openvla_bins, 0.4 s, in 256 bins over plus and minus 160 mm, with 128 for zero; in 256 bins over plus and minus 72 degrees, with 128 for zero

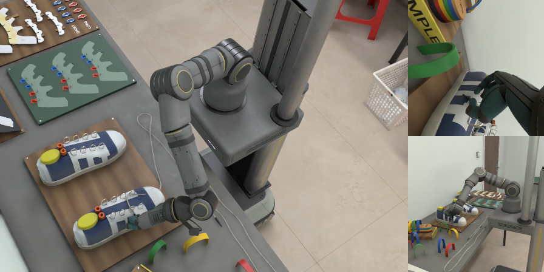R -186 227 1299, -56 6 83, -79 27 -55, 5, tips 15 27 90, 15 52 92, 6 37 62. Base. Camera 2103, 9 -55 -83

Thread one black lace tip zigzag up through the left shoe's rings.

127 124 126 129 126 129 16 128 128 128 128 128 128 128 128 128 128 128 128
